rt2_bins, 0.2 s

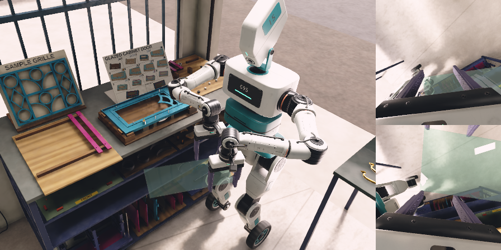R 417 66 128, 0 3 -100, 90 -43 -2, 95. L 497 236 134, -2 -2 -100, 90 -43 -1, 95. Base. Camera 1205 786 1123, -53 -58 -61, -76 65 4

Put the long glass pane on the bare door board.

0 128 128 128 128 128 128 65 128 128 128 128 128 128 66 130 128 128
